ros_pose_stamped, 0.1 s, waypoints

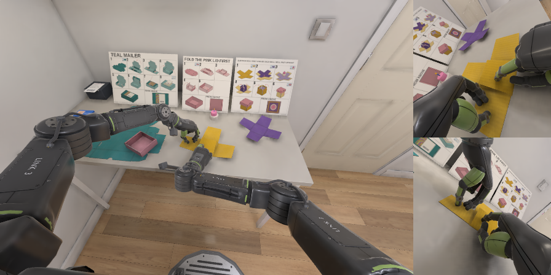R 516 76 792, 41 -10 -91, 88 -22 42, 0, tips 33 78 94, 29 111 121, 6 40 64, -10 37 59, -22 37 54. L 607 140 815, 0 0 -100, -52 85 0, 16, tips 16 -33 123, 23 -63 125, 6 -64 125, -10 -41 65, -21 -39 59. Base. Head 6 46. Camera 102 9 1372, 69 7 -72, 10 -99 0
right_pose: {position: {x: 0.5163, y: 0.0760, z: 0.7917}, orientation: {x: 0.768, y: 0.603, z: 0.135, w: 0.168}}
right_gripper: {position: 0.0000}
right_thumb: {thumb_x: 0.0331, thumb_y: 0.0776, thumb_z: 0.0941}
right_index: {index_x: 0.0292, index_y: 0.1108, index_z: 0.1207}
right_middle: {middle_x: 0.0057, middle_y: 0.0404, middle_z: 0.0638}
right_ring: {ring_x: -0.0101, ring_y: 0.0373, ring_z: 0.0586}
right_little: {little_x: -0.0220, little_y: 0.0375, little_z: 0.0543}
left_pose: {position: {x: 0.6070, y: 0.1401, z: 0.8153}, orientation: {x: -0.271, y: 0.963, z: -0.001, w: 0.002}}
left_gripper: {position: 0.0159}
left_thumb: {thumb_x: 0.0157, thumb_y: -0.0326, thumb_z: 0.1233}
left_index: {index_x: 0.0234, index_y: -0.0625, index_z: 0.1247}
left_middle: {middle_x: 0.0060, middle_y: -0.0645, middle_z: 0.1248}
left_ring: {ring_x: -0.0098, ring_y: -0.0405, ring_z: 0.0655}
left_little: {little_x: -0.0213, little_y: -0.0391, little_z: 0.0593}
base: {forward: 0.0000, left: 0.0000, turn_left: 0.000}
head: {pan: 0.103, tilt: 0.803}

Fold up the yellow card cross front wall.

right_pose: {position: {x: 0.5181, y: 0.0760, z: 0.7826}, orientation: {x: 0.768, y: 0.603, z: 0.135, w: 0.168}}
right_thumb: {thumb_x: 0.0333, thumb_y: 0.0783, thumb_z: 0.0947}
right_index: {index_x: 0.0287, index_y: 0.1101, index_z: 0.1215}
right_middle: {middle_x: 0.0057, middle_y: 0.0405, middle_z: 0.0637}
right_ring: {ring_x: -0.0102, ring_y: 0.0374, ring_z: 0.0593}
right_little: {little_x: -0.0219, little_y: 0.0375, little_z: 0.0547}
left_pose: {position: {x: 0.6035, y: 0.1419, z: 0.8068}, orientation: {x: -0.275, y: 0.961, z: 0.002, w: 0.001}}
left_gripper: {position: 0.0343}
left_thumb: {thumb_x: 0.0137, thumb_y: -0.0196, thumb_z: 0.1253}
left_index: {index_x: 0.0241, index_y: -0.0709, index_z: 0.1266}
left_middle: {middle_x: 0.0069, middle_y: -0.0671, middle_z: 0.1252}
left_ring: {ring_x: -0.0099, ring_y: -0.0402, ring_z: 0.0654}
left_little: {little_x: -0.0212, little_y: -0.0389, little_z: 0.0591}
base: {forward: -0.0001, left: 0.0005, turn_left: 0.001}
head: {pan: 0.093, tilt: 0.805}
